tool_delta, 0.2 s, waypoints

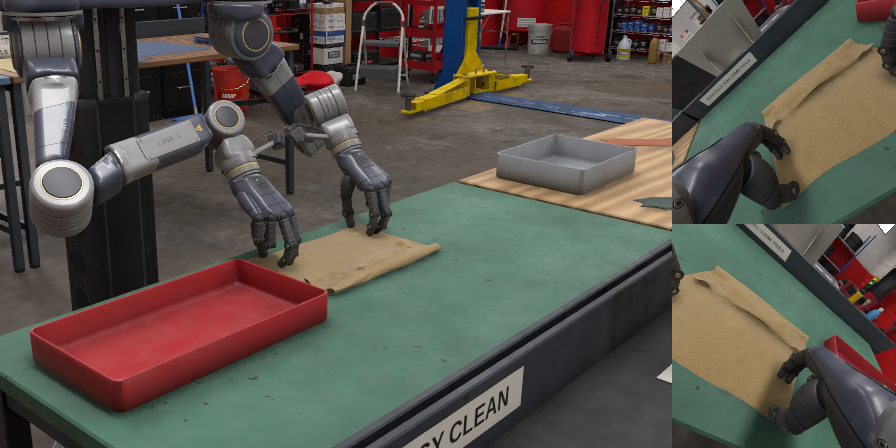R -99 505 1343, 0 100 -1, 71 -1 -70, 40, tips 15 19 124, 24 74 125, 7 74 125, -10 40 66, -21 39 59. L 53 505 1506, 0 100 -1, -72 0 70, 40, tips 15 -19 124, 24 -74 125, 6 -74 125, -10 -40 66, -22 -39 59. Base. Camera 520, 0 32 95, 100 -1 0

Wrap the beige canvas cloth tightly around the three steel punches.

R500501503500500500498t500502501i500498500m500498500r500500500l500500500 L500499501500500500498t500498500i500502500m500502500r500499499l500500500 B500500500
